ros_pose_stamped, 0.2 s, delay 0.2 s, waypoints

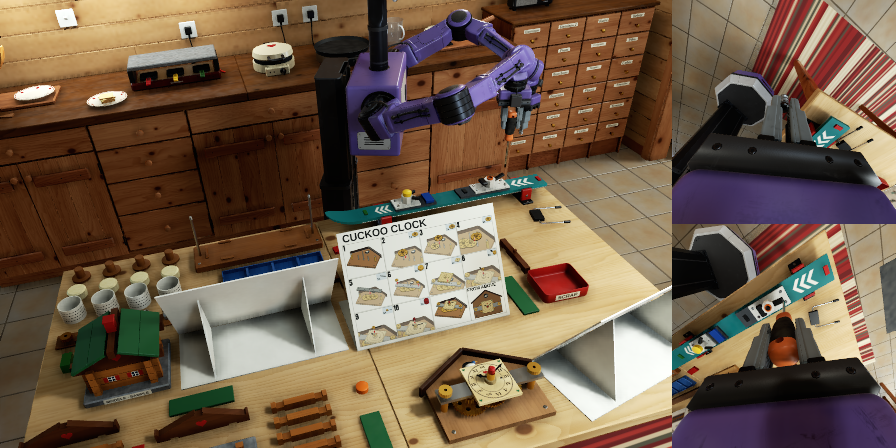R 463 -106 285, 1 4 -100, 100 9 1, 32. L 535 141 168, 0 0 -100, 70 -71 0, 12. Base. Camera 246 -1825 1078, -17 80 -57, 98 17 -6
right_pose: {position: {x: 0.4635, y: -0.1061, z: 0.2847}, orientation: {x: -0.675, y: -0.737, z: -0.017, w: 0.012}}
right_gripper: {position: 0.0325}
left_pose: {position: {x: 0.5354, y: 0.1406, z: 0.1680}, orientation: {x: -0.925, y: -0.380, z: -0.001, w: 0.000}}
left_gripper: {position: 0.0119}
base: {forward: 0.0000, left: 0.0000, turn_left: 0.000}

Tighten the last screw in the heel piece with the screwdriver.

right_pose: {position: {x: 0.4664, y: -0.1118, z: 0.2848}, orientation: {x: -0.498, y: -0.867, z: -0.014, w: 0.017}}
right_gripper: {position: 0.0004}
left_pose: {position: {x: 0.5361, y: 0.1402, z: 0.1690}, orientation: {x: -0.925, y: -0.379, z: 0.001, w: 0.001}}
left_gripper: {position: 0.0000}
